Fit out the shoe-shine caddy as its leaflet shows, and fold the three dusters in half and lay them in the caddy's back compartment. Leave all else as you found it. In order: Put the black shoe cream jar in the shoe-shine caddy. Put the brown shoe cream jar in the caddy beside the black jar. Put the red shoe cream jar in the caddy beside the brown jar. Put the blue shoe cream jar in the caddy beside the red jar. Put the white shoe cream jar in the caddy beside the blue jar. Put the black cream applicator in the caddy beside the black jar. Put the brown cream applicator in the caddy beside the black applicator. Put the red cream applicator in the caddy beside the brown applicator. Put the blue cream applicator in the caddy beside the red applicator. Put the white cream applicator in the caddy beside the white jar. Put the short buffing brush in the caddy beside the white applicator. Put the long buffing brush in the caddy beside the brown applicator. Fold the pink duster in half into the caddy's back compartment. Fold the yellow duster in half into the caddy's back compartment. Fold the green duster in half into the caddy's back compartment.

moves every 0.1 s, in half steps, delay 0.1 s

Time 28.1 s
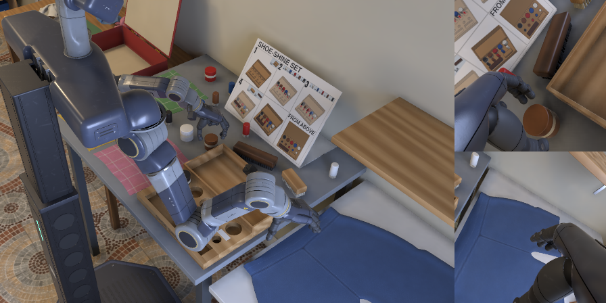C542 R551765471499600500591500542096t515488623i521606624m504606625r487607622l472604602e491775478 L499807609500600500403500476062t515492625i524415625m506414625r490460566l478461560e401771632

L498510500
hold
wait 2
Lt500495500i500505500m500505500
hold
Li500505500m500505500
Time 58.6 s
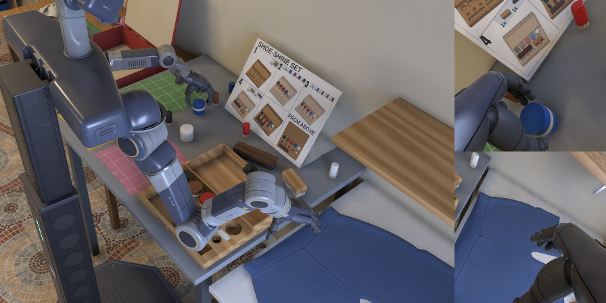C542 R551764471500600500591500542096t515488623i521606624m504606625r487607622l472604602e491775478 L486809661499600500403499477055t515488625i524418626m507418626r490460566l478461559e383758643

Lt500496500i500505500m500506500
Lt500496500m500506500
Lt500496500i500506500m500506500
Lt500496500i500507500m500501500
Lt500501499i500507499
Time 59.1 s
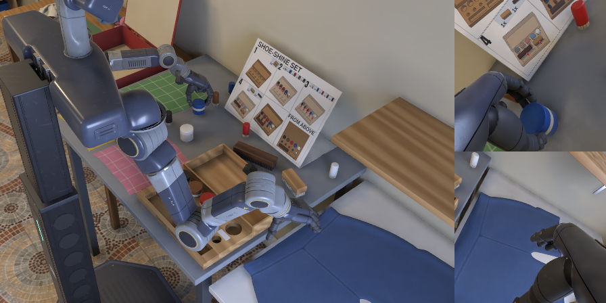C542 R551765471500600500591500542096t515488623i521606624m504606625r487607622l472604602e491775478 L486808661499600500403499477044t515484625i524425626m507425626r490460566l478461559e383758643

Lt500499499i500502499m500502499
Lt500493499i500503499m499505499r500500499l501500499
Lt501485498i499505499m499507498r500500497l501500497
Lt501483498i499507499m500508498
Lr500500497
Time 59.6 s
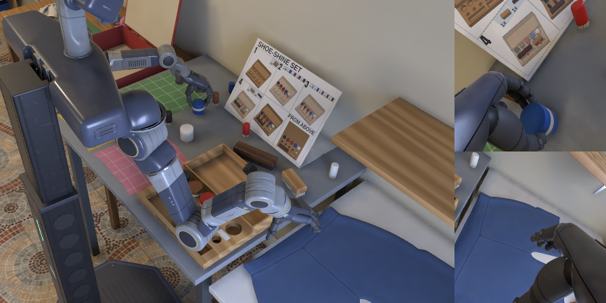C542 R551764471500600500591500542096t515488623i521606624m504606625r487607622l472604602e491775478 L486809661499600500403499477041t515483624i524427625m506427625r490460564l479461558e383758643

Li499508499m500508498r500500497l501500498
Ll501500498
Lr500500497l500500498
Lr500500497l500500498
L498496498
L498492498r500499498l500499498
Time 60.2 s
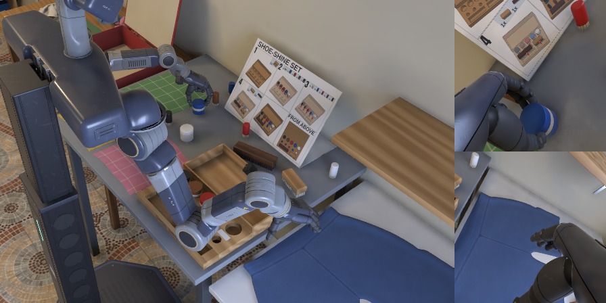C542 R551765471500600500591500542096t515488623i521606624m504606625r487607622l472604602e491775478 L486809660499600500403499477041t515483624i524427626m506427625r490460559l479460554e383758643

L498484500e499490508
L498474500e499486510
L498462498r500499499l500499499e499486512
L498450498e499482514
L498440498e502478516
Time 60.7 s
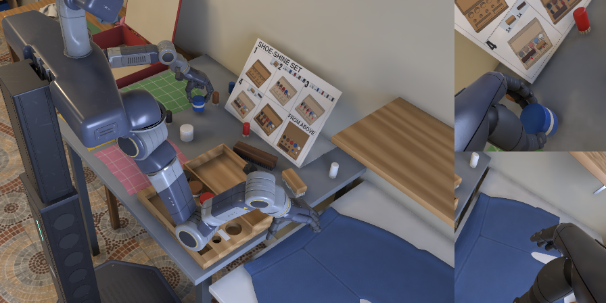C542 R551764471500600500591500542096t515488623i521606624m504606625r487607622l472604602e491775478 L486805660499600500403499477041t515483624i523427626m506427625r490459558l479459552e383756645

L500434496r499499499l500499499e504474518
L502440482500502500500e506476517
L504454459500504500500e507484511
L507472437500508500500e511496505
L512488420500510500500e516504500
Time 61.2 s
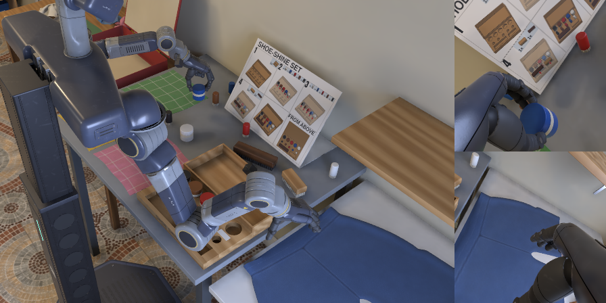C542 R551764471500600500591500542096t515488623i521606624m504606625r487607622l472604602e491775478 L486788656500600500402500478041t515483624i523427626m506427625r490458556l478458551e384750648

L513498412500510500500e522510498
L513500412500510500500e526510497
L513500410500510500500e530510497
L513498410500510500500e534510496
L513498412500512500500e538508498
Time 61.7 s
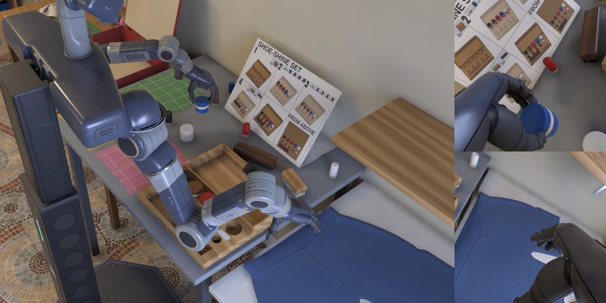C542 R551764471500600500591500542096t515488623i521606624m504606625r487607622l472604602e491775478 L490787634500600500401500488041t515483624i523427626m506427625r490458556l478458551e389753648

L513498412500512500500e542510496
L511500412500510500500e546510493
L511500412498510500500e550508493
L513498412498510500500e555506490
L513498412500510500500e559506486
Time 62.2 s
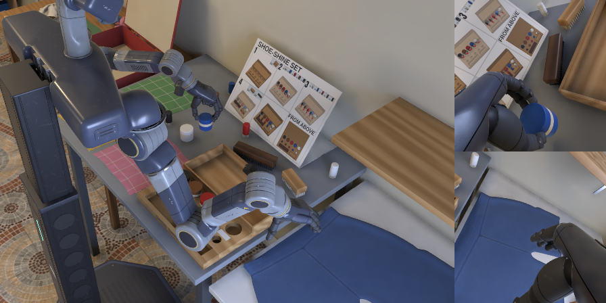C542 R551765471499600500591500542096t515488623i521606624m504606625r487607622l472604602e491775478 L494787609500600500400500498041t515483624i523427626m506427625r490458556l478458551e401755646

L513498412500512500500e561504484
L511500412500512500500e562504481
L511498412500510498500e564504475
L511498412500510498500e563502471
L511498414500510500500e565500469
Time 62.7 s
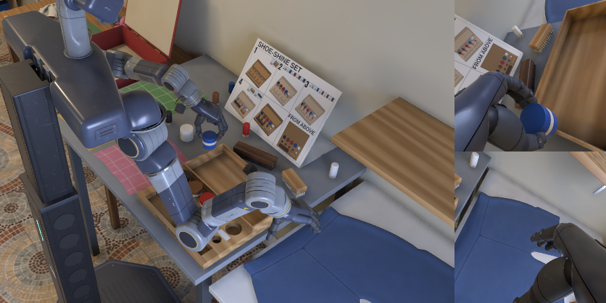C542 R551765471499600500591500542096t515488623i521606624m504606625r487607622l472604602e491775478 L498787588500600500400500507041t515483624i523427626m506427625r490458556l478458551e418757641

L511500414500510500500e567498465
L513498412500510498500e564496461
L513498412500512498500e562494457
L511498414500512500500e559494453
L511498414498510500500e557492450
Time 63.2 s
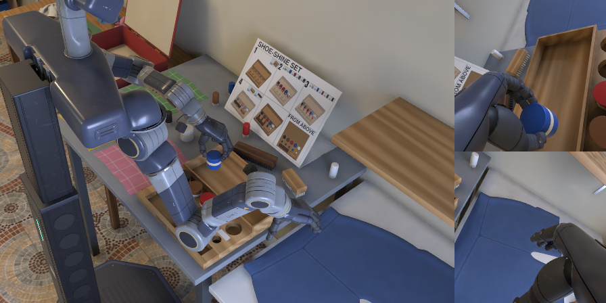C542 R551765471499600500591500542096t515488623i521606624m504606625r487607622l472604602e491775478 L502787561500600501402500518041t515483624i523427626m506427625r490458556l478458551e436756631

L511498412498510500500e555490446
L511498412500510498500e550488444
L511500414500510498500e548486441
L511498414500510498500e544486439
L510504423498510500500e534490444
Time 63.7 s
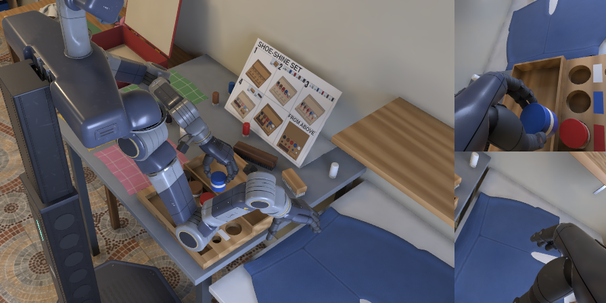C542 R551765471499600500591500542096t515488623i521606624m504606625r487607622l472604602e491775478 L506787540500600501404500526041t515483624i523427626m506427625r490458556l478458551e451753616

L507514437498508500500e523496453
L504526459500504498500e509504469
L500538482500502498500e496512484
L498542496e489516495
L498536500e490516499
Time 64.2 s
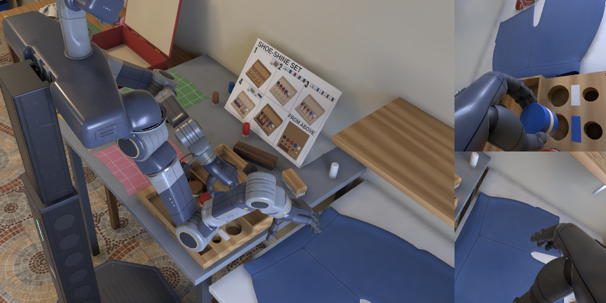C542 R551765471499600500591500542096t515488623i521606624m504606625r487607622l472604602e491775478 L509793523500600501406500533041t515483624i523427626m506427625r490458556l478458551e456752605

L498526500e494512499
L498516500e496506498
L496508500
L496502500
hold
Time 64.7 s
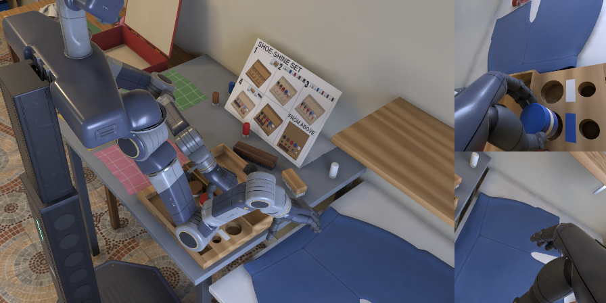C542 R551765471499600500591500542096t515488623i521606624m504606625r487607622l472604602e491775478 L509800523500600500406500533041t515483624i523427626m506427625r490458556l478458551e454755605

hold
L496500500t500485497r500499500
L494502501
L494504501
L496506500
L498510500
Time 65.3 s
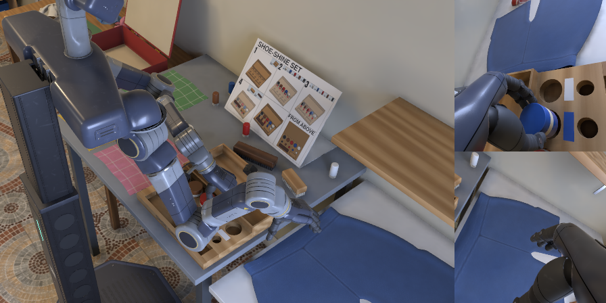C542 R551765471499600500591500542096t515488623i521606624m504606625r487607622l472604602e491775478 L508801523500600500406500533041t514483624i523427626m506427625r490457556l478458551e453756605

L498510500
L496510500
L496512502
L498514502
L498508500
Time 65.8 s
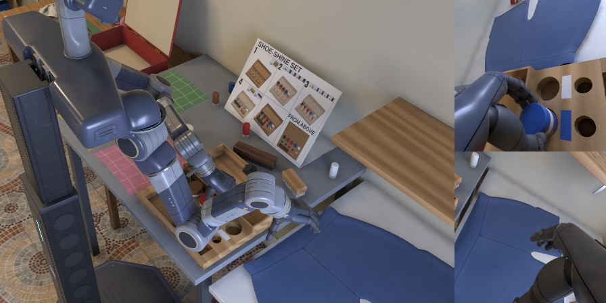C542 R551765471500600500591500542096t515488623i521606624m504606625r487607622l472604602e491775478 L508804522500600500406500533041t514483624i523428626m506427625r490457556l478458551e452757605

L498508500
L498508500
L496506500
L496502500
hold
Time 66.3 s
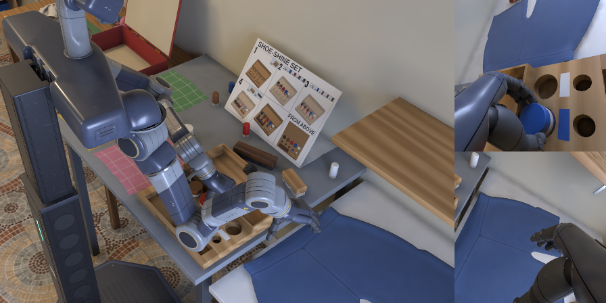C542 R551765471500600500591500542096t515488623i521606624m504606625r487607622l472604602e491775478 L508806523500600500406500533041t514483624i523428626m506427625r490457556l478458551e452758604

hold
Lt501492499i500503499m500504499
Lt500499500i500500501m500501500
Lt500501500i500498500m500498500
Lt500503500i500497500m500497500
Lt500504500i500496499m500496500
Lt500504500i500494500m500495500r500501502l500501501
Lt501501500r500501504l501502505
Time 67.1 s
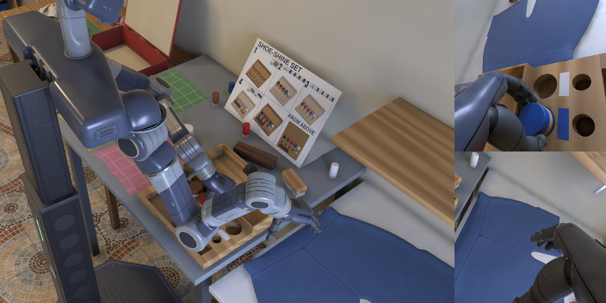C542 R551765471499600500591500542096t515488623i521606624m504606625r487607622l472604602e491775478 L508807523500600500406500533047t514486624i524424626m506424626r490457556l478458551e452758604

Lt501499500l500501503
L498496500r500501506l501502505
L498492500r500501505l500500503
L498482500r500501505
L498470500r500500502l500500502
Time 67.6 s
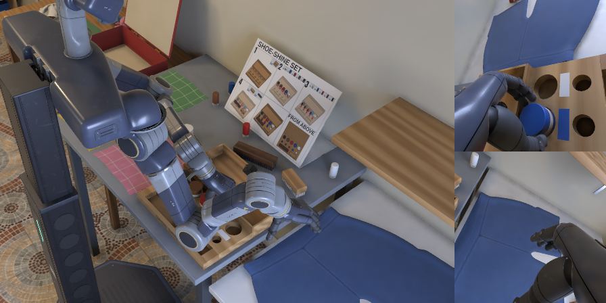C542 R551765471499600500591500542096t515488623i521606624m504606625r487607622l472604602e491775478 L508806522500600500406500533052t515487624i524420626m506420625r490459564l478460557e452758604

L498458502r500500502e515480504
L496448502r500500501
L491448513500498500500l501500501
L487454532500496500500
L480468556500492500500i500501500l501501501
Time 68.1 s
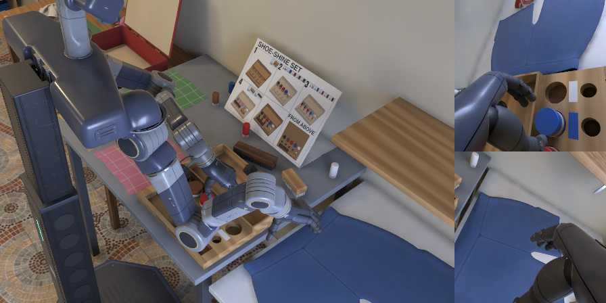C542 R551765471499600500591500542096t515488623i521606624m504606625r487607622l472604602e491775478 L507794524500600500405500532052t515487624i524420626m506420625r490460566l479460559e454754606

L472484579500490500500e466508560
L468496592500488500500e453512567
L468498596500488500500e443516566
L468498594500488500500e438516561
L468500594502488502500e434512557
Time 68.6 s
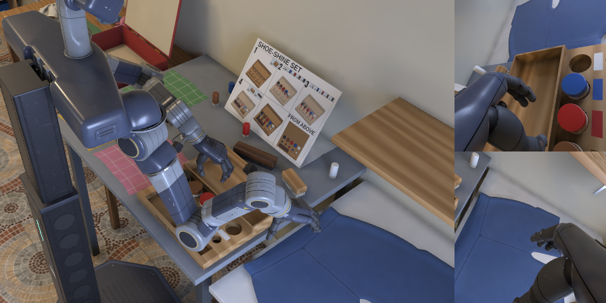C542 R551765471499600500591500542096t515488623i521606624m504606625r487607622l472604602e491775478 L500791547501600500403501522051t515487624i524421626m506420625r490460566l479461560e444757622

L468498594502488502500e431508554
L468498594500486500500e425506552
L468498594500486500500e421504549
L468498594500488502500e418500543
L468498594500488502500e416494539
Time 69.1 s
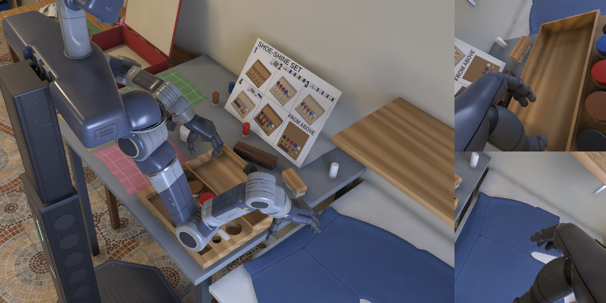C542 R551765471499600500591500542096t515488623i521606624m504606625r487607622l472604602e491775478 L492790573501600500400501510051t515487624i524421626m506420625r490460566l479461560e423759637

L468498594500488500500e415490535
L468498596502486500500e415488529
L468498596502486500500e414486521
L468498596500488500500e415482515
L468498594500488502500e419480513
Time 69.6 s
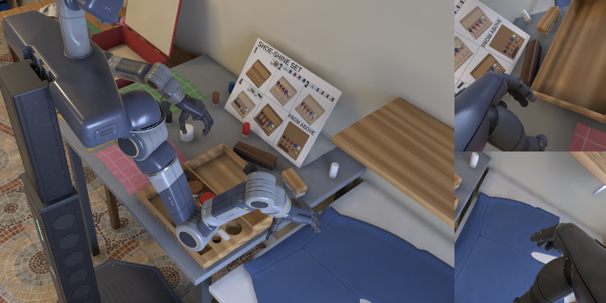C542 R551765471499600500591500542096t515488623i521606624m504606625r487607622l472604602e491775478 L484790599501600500400501498051t515487624i524421626m506420625r490460566l479461560e399757645

L469500590500488500500e426480506
L472502581500488500500e436482503
L476512563500490500500e451490495
L486526540
L492536519500498500500
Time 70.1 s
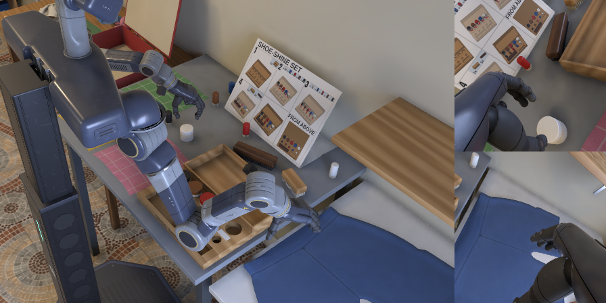C542 R551764471500600500591500542096t515488623i521606624m504606625r487607622l472604602e491775478 L477792620500600500401500488051t515487624i524421626m506420625r490460566l479461560e379753646

L497538506
L498530502
L498520500
L498510498
hold
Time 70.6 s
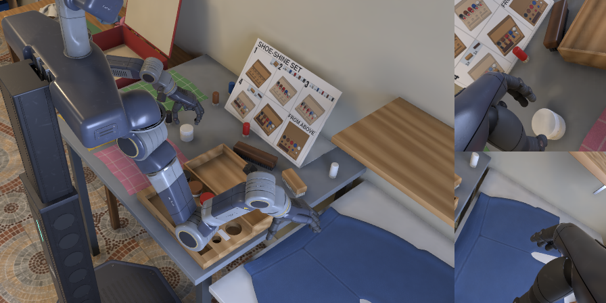C542 R551765471499600500591500542096t515488623i521606624m504606625r487607622l472604602e491775478 L477800621500600500401500488051t515487624i524421626m506420625r490460566l479461560e376755643

hold
hold
L498504500t500504500i500496500m500496500
L498508500
L498516500
L498524498
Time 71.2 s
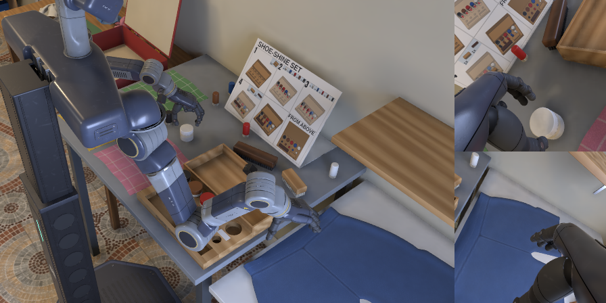C542 R551765471499600500591500542096t515488623i521606624m504606625r487607622l472604602e491775478 L477801621500600500401500487057t515489624i524418626m506417625r490460566l479461560e376756643

L498528498
L498526500
L498520500
L498512500
L498504498
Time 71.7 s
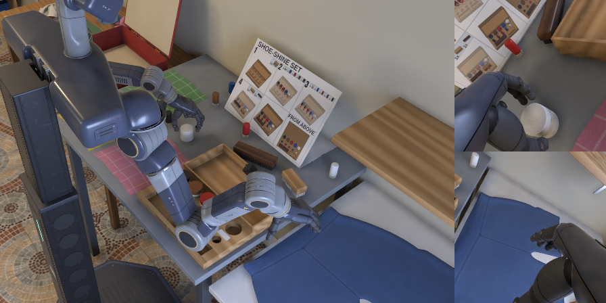C542 R551765471499600500591500542096t515488623i521606624m504606625r487607622l472604602e491775478 L477808621500600500401500488059t515490624i524417626m506416625r490460566l479461560e375758641

hold
L498500500
L498500500
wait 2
Lt500494500i500504500m500505500
hold
Lt500494500i500504500m500505500
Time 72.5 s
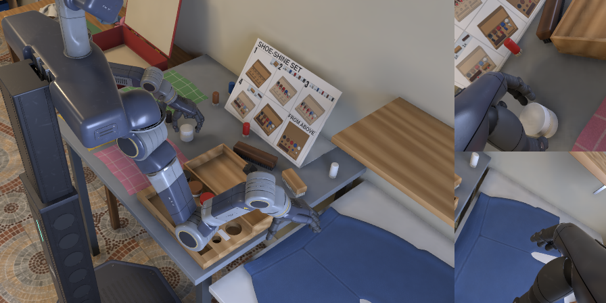C542 R551765471499600500591500542096t515488623i521606624m504606625r487607622l472604602e491775478 L477809621500600500401500488054t515488624i524419626m506418626r490460566l479461560e375759640

Lt500496500i500506500m500505500
Lt500496500m500505500
Lt500501500i500506500m500505500
Li500507500m500505500
Li500504500m500501500
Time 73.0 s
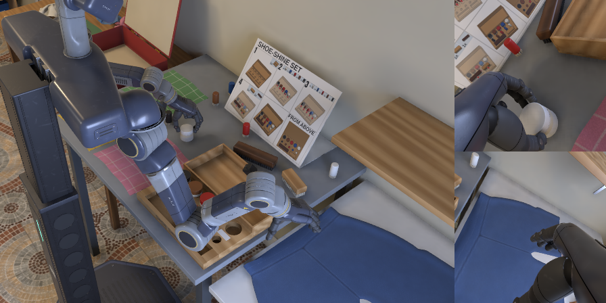C542 R551765471500600500591500542096t515488623i521606624m504606625r487607622l472604602e491775478 L477809621500600500401500488044t515485624i524426626m506425626r490460566l479461560e375759640

Lt501493499i500502499m500502499r500500499
Lt501485499i499503499m500503499r500500497l500500498
Lt501482498i499505499m500506498l501500497
Li499507499r500500497
Li499509498m500508498r500500497l501499497
